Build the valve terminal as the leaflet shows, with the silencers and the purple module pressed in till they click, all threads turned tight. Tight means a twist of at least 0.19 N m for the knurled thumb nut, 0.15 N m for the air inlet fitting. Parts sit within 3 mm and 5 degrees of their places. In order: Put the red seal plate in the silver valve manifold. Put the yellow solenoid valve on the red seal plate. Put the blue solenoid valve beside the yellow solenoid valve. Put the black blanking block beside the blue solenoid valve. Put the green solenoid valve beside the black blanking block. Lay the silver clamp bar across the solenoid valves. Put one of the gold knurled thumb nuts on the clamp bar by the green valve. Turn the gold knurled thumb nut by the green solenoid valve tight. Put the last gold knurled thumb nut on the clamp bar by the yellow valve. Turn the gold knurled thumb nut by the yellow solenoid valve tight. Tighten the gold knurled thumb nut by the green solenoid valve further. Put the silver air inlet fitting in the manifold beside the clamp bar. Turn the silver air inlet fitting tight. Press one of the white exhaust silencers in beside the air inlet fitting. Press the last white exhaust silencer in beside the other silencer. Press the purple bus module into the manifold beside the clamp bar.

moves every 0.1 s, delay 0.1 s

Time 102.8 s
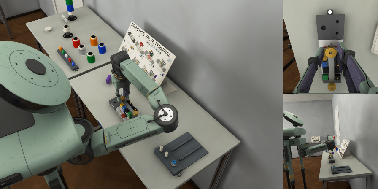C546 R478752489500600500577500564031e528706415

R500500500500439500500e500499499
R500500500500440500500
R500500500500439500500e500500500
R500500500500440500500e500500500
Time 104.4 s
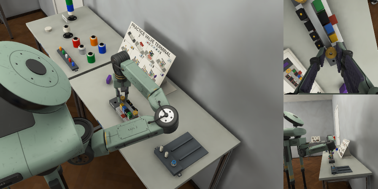C546 R479752489500600500400500495024e528707415

R500500500500563500500
R501500500500562500500
R501500500500563500500e495482495
R501500500500563500500e497490498
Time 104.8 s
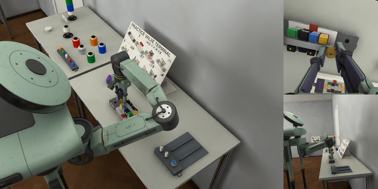C546 R478752489500600500433500574023e527698412

R501500500500563500500e499497500
R501500500500562500500e499499500
R501500500500564500500e499499500
R501500500500562500500e500499499
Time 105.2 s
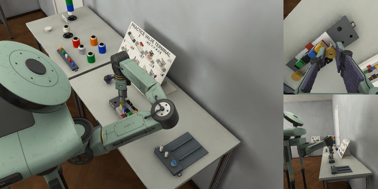C546 R478753489500600500518500598023e526696412

R501500500499563500500e500499500
R501500499499564500500e500500500
R501500499500563500500e501505501
R501500499500562500500e500501500
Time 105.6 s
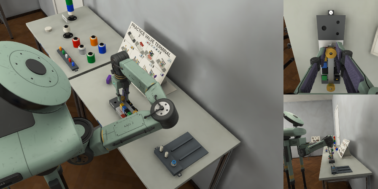C546 R478753489500600500588500547023e526695412

R501500499499562500500e501501500
R501500499499563500500e499497500
R500500499499563500500e501502501
R500500499500562500500e499498499
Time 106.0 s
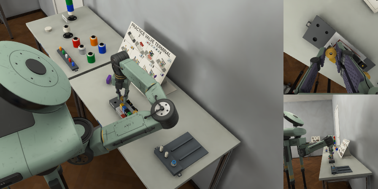C546 R478753489500600500592500461023e526695412

R500500499500562500500e500501500
R500500499500562500500e500499499
R500500499500563500500e502505501
R500500499500563500500e499498500
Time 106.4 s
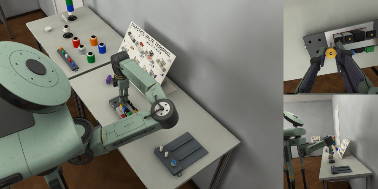C546 R479753489500600500528500404023e526695412

R500500499500562500500
R500500499500559500500
R500500500500537500500
R500500500500515500500
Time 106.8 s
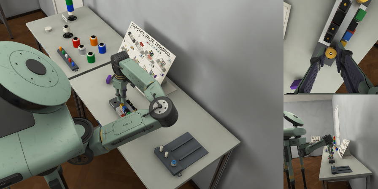C546 R479753489500600500444500417023e524690411

hold
hold
R500500500500476500510
R500500500500451500508e509523505
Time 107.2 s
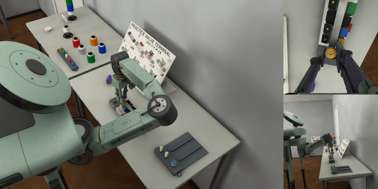C546 R479753489500600500433500426023e523689410

R500500500500440500500
R500500500500439500500
R500500500500439500500
R499500500499440500500e506524508
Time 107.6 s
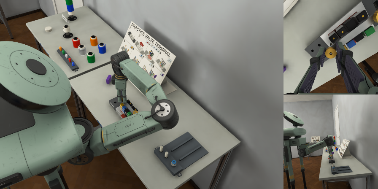C546 R479753489500600500504500400027e526698412

R499500500500439500500
R499500500500438500500e502511504
R500500499500439500500e500502501
R500500499500439500500e500501500
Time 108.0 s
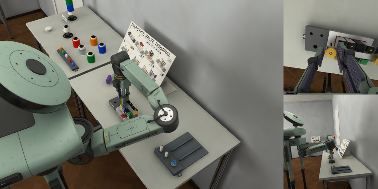C546 R479753489500600500579500438031e528706415

R500500500500439500500e500499499
R500500500500439500500
R500500500500439500500e499497500
R500501500500439500500
